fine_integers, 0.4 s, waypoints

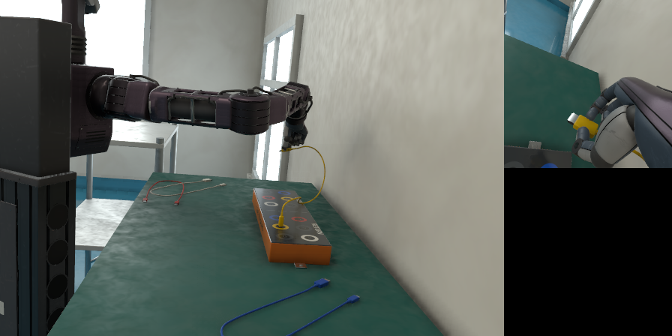R 466 -440 166, -1 13 -99, 99 10 0, 4, tips 16 28 91, 15 52 92, 6 38 53, -9 35 47, -18 35 42. Base. Camera -811 -905 376, 89 40 -20, 42 -90 9
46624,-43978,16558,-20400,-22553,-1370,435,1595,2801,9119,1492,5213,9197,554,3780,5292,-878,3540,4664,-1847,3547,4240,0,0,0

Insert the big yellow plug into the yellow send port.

43126,-45877,16311,-18646,-27730,2386,0,1907,5496,6962,2178,2409,6894,554,3781,5284,-897,3557,4649,-1812,3548,4229,0,-2,1
